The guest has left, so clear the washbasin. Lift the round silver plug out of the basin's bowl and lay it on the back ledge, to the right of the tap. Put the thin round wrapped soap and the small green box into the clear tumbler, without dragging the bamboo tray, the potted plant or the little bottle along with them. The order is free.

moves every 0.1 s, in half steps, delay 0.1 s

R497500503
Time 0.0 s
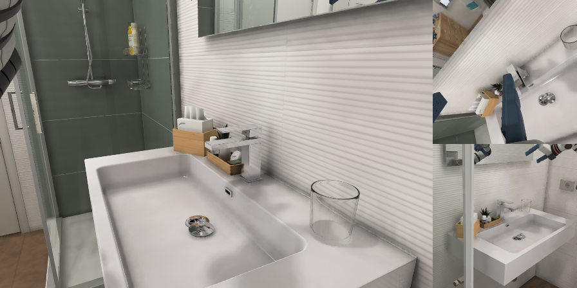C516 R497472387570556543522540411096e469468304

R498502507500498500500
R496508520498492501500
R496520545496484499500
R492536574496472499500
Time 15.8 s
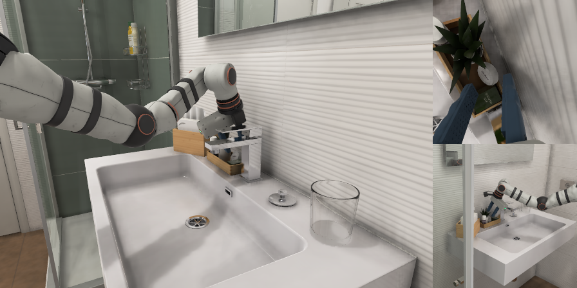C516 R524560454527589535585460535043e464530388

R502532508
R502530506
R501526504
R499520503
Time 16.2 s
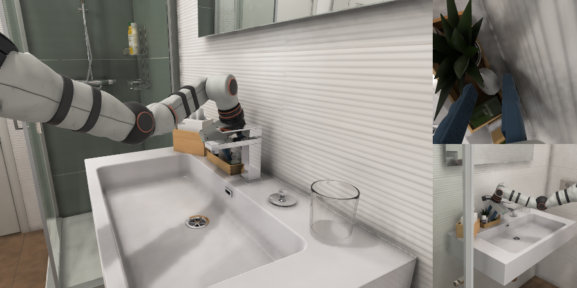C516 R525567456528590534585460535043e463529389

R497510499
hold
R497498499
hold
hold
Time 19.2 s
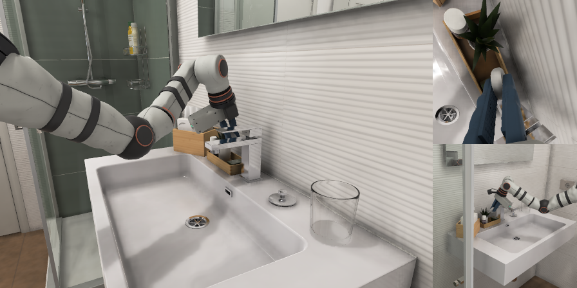C516 R518554449528589535585460535012e464535384

hold
hold
hold
R497490499e502492499
R497476499e502478499
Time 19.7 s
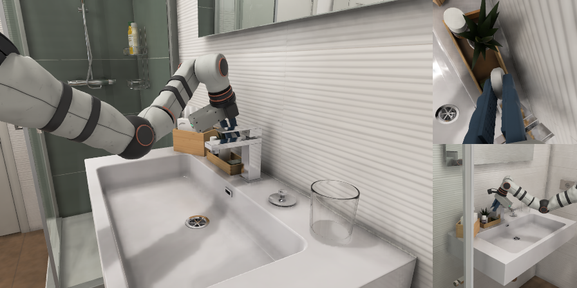C516 R518553449528589535585460535012e464535384

R497462499e502464499
R496452499e503456501
R496448499e503454501
R497450499e503454501
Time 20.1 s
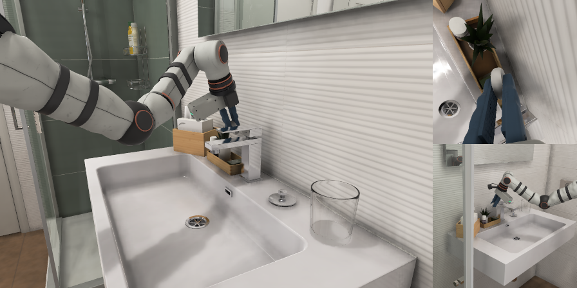C516 R518543449528589535585460535012e464526384

R497452499e502456499
R497458499e502458499
R497458499e502458499
R497458499e502458499
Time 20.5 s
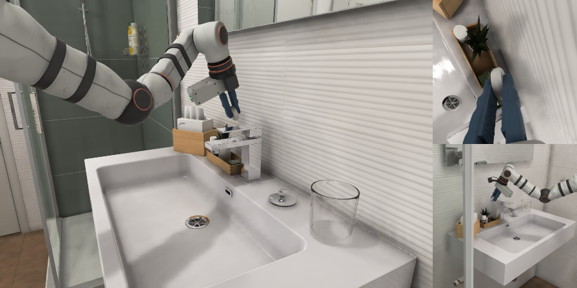C516 R518533449528589535585460535012e464516385

R497458499e502458499
R497458499e502458499
R497462499e501462497
R497474499e501468496
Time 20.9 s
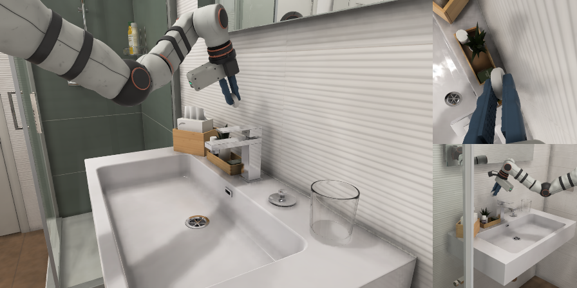C516 R518525449528589535585460535012e464507385

hold
hold
hold
hold
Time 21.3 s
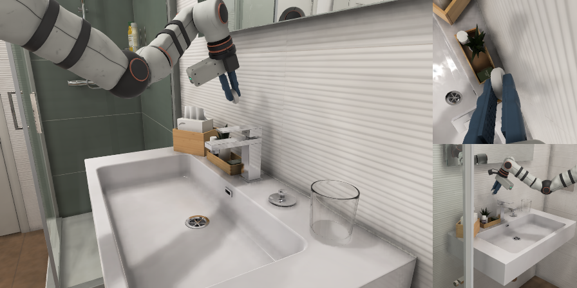C516 R518524449528589535585460535012e464505384

hold
R506498486497492497500
R516502470491482492500
R526508452485470486500
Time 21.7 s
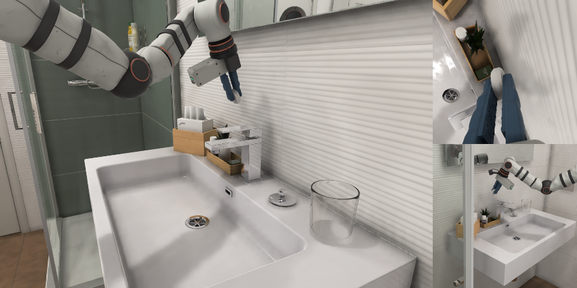C516 R520524446528590534581459542012e466506382

R538512435479460481500
R546512420472450478500
R549514411467442475500
R549514404463440476500
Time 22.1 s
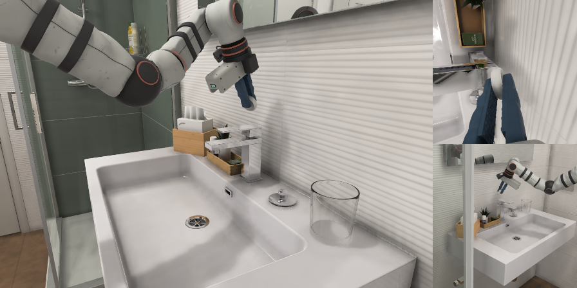C516 R529527432531591528556458571012e471508373

R549514403459440477500
R546514401456440481500
R544514402453442484500
R542514401450442489500
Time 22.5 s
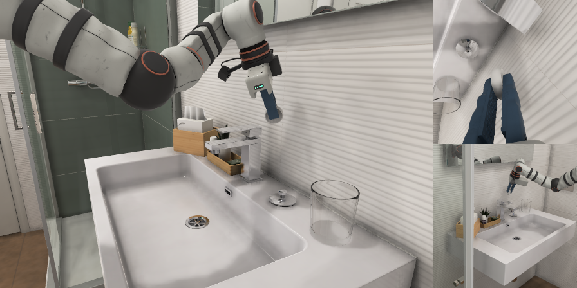C516 R540531411535592515510480598012e480506356

R539516399449442493500
R536518396451442499500
R533520395451442503500
R532524397453442511500
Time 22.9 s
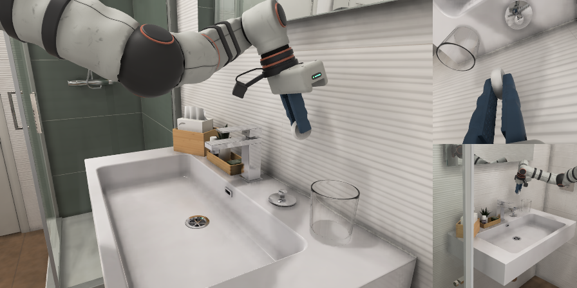C516 R551536385535593494459521589012e486498339

R528528403459444517500
R521534420471448520500
R514538439481456519500
R507536462492468513500
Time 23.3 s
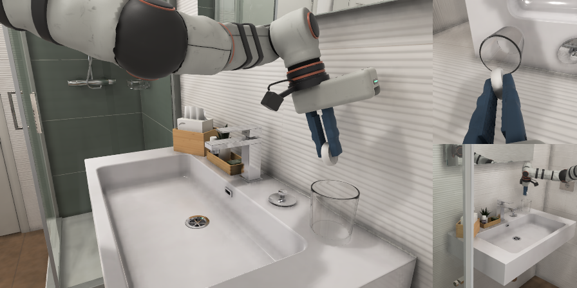C516 R556543368526595484425530559012e487493335

R501528483499482509500
R498514494501492504500
hold
hold
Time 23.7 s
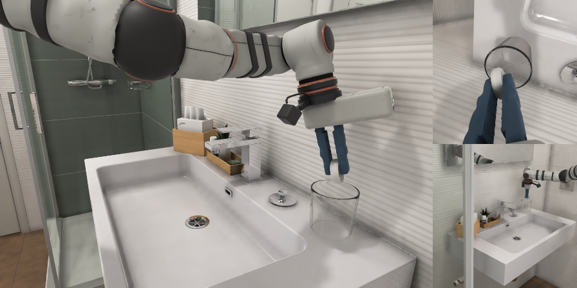C516 R557547365523596486419527551012e487494335

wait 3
R496500499
R494500500
hold
hold
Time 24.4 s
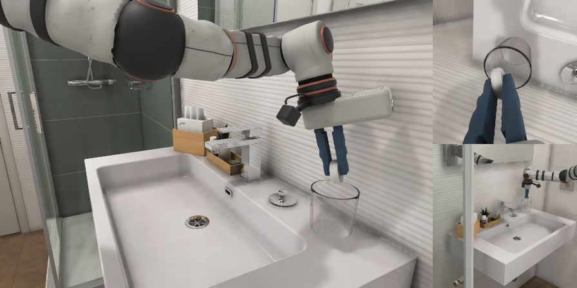C516 R557548366523596486419527552012e487494334

hold
R497510497498500501500
R499526496
R501538497499500498500
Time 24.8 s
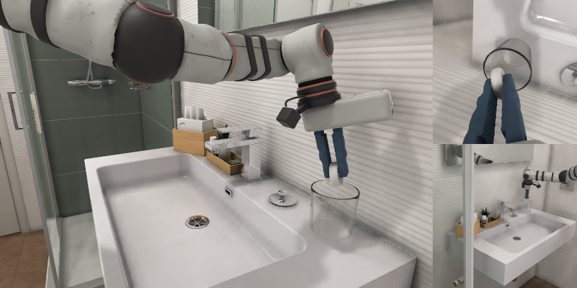C516 R557550365522596485419527552012e486496337

R501544497
R499548498
R499548498
R501544497
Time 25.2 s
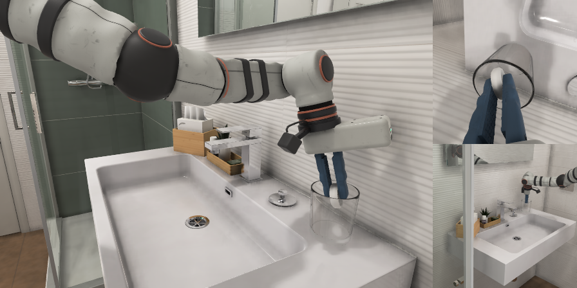C516 R558561364523596485419527552012e484502343

R501540497
R499532498
R497522499
R496510499
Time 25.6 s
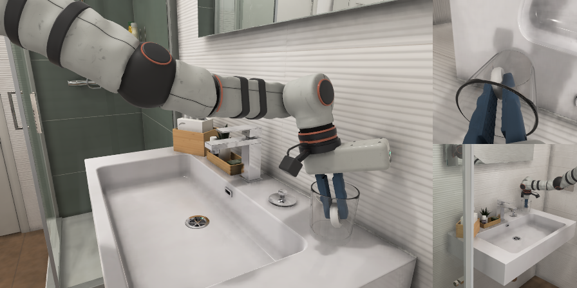C516 R559569364523596485419527552012e482504349

hold
hold
hold
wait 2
R495496497
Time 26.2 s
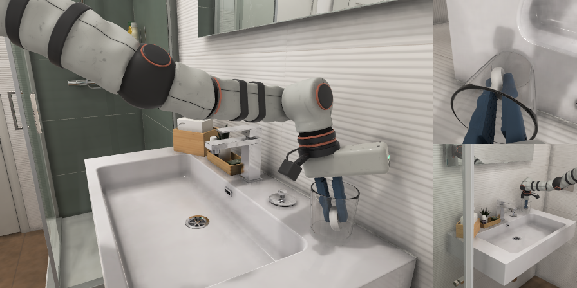C516 R559569364523596485419528552012e482504350

hold
hold
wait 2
R496498499500500500510
R496498499500500500507
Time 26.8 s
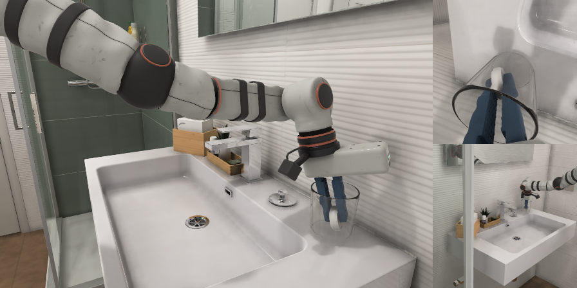C516 R558569364523596485419528552012e482505349

hold
hold
hold
hold
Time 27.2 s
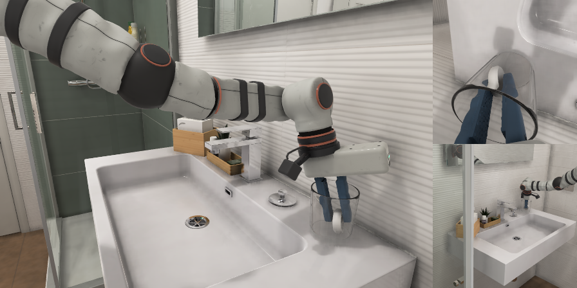C516 R558569364523596485419528552019e482504349

R496480499
R494460500
R492442501
R490428501
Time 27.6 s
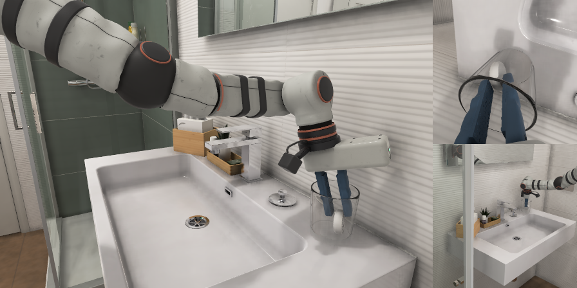C516 R558565364524596485419528551019e483504345

R489420504
R487422506498498501500
R482432516493492498500
R476442531488484495500
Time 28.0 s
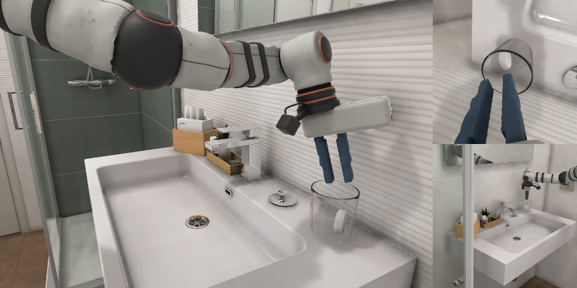C516 R557549365524596484419529551019e486495335

R463452556487472494500
R452460579491464492500
R444470594498456492500
R443478602503452495500
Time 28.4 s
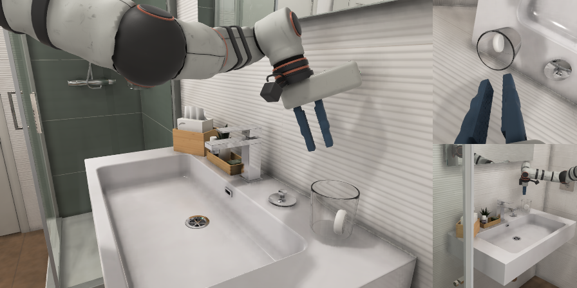C516 R548537380535592483412538528019e485499338

R441486605507448496500
R438488608509446495500
R436490607509444495500
R436490607510440493500
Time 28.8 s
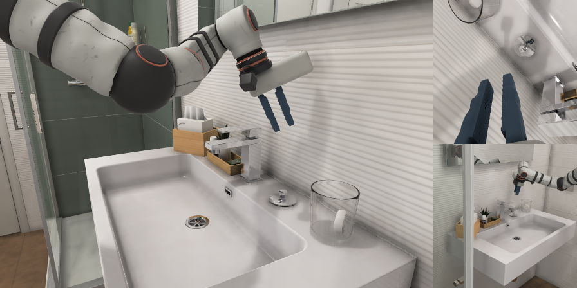C516 R537534399541591500409541498019e481507345

R434492607508436487500
R433492605507434481500
R437500598500434475500
R443510585493432471500
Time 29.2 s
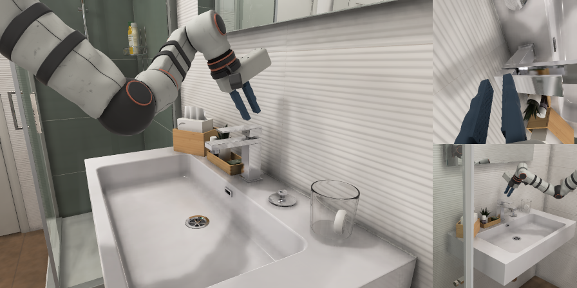C516 R523533423544587525424550459019e470517357

R456524565481434466500
R468538544471440461500
R480550523460444460500
R489554512454446460500
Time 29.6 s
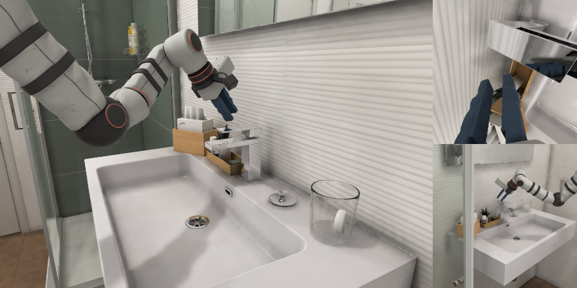C516 R513539438551579535473552419019e453525367

R496554506449446460500
R499552504448446462500
R503546503450448463500
R504540505454452468500
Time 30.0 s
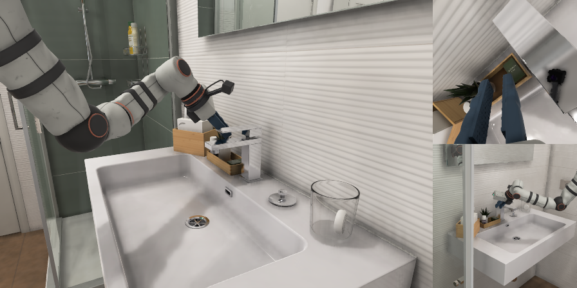C516 R513550439560575528517522404019e447527369

R504534507465464477500
R509528508479476486500
R515528508491488492500
R521530508
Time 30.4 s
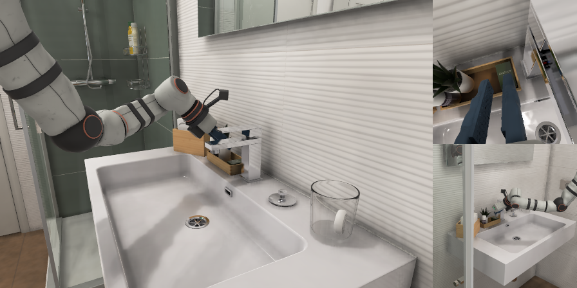C516 R515558441566571525545490411019e444527370

R520528508
R514522506
R507512502
R500502500
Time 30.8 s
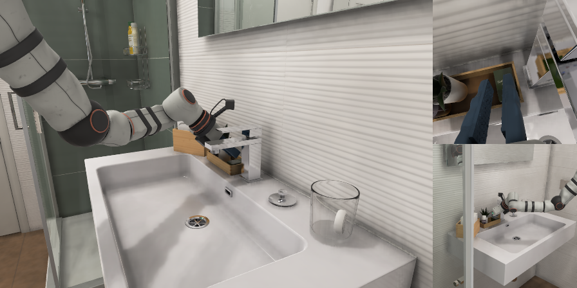C516 R520565443566570526546489412019e447525373

R497498499500500500500
hold
hold
R498502501
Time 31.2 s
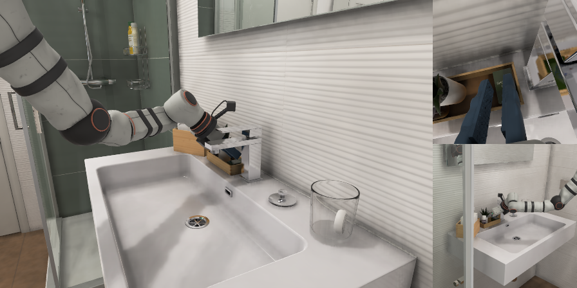C516 R520566443566571526546489412019e447525373

R499508503
R497510503502500499500
R496510501
hold
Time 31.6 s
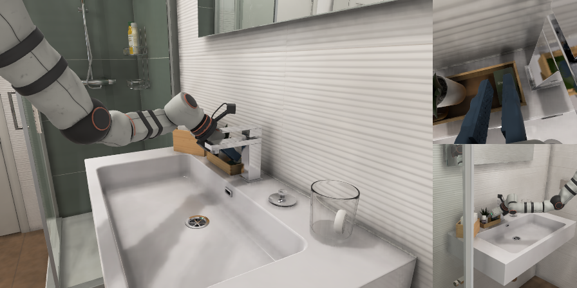C516 R520567443566570526546489412019e447524374

R496506501
R494506508
R490504514
R488504516
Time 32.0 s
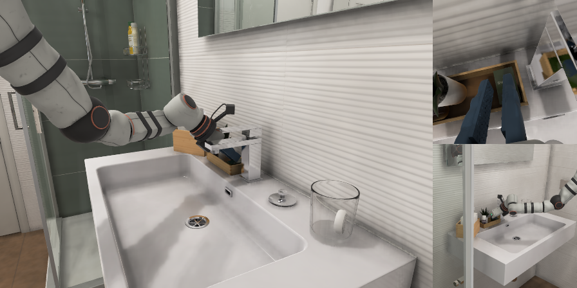C516 R519568444567570526546489412019e447524374

R488504516
R491500511
R494494502
R496490489
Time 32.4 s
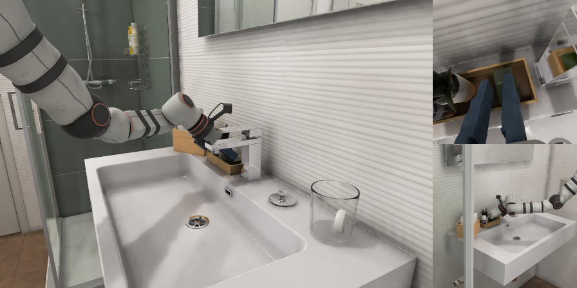C516 R518567447566570526546489412019e446523377

R495488478
R495490483
hold
hold
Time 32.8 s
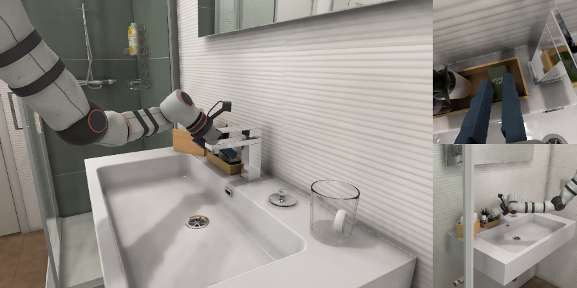C516 R517566444566570526546490412019e445525373

hold
hold
hold
R499500498
hold
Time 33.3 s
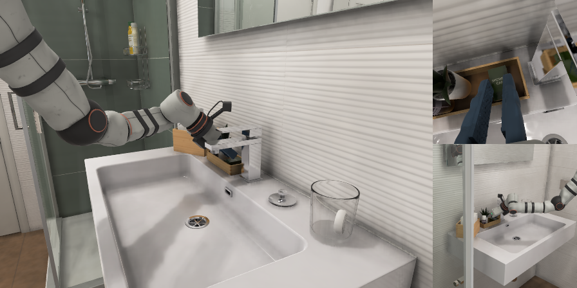C516 R517566444566570526546490412019e445525374

hold
hold
R498498492500498500518
R496498487500496500500
R495498485500496500500
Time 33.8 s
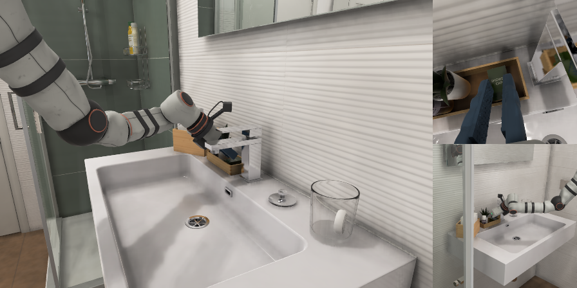C516 R517566444566570526546490412021e445525373

R496500489
R498506494
R503512501500500500500
R506516504
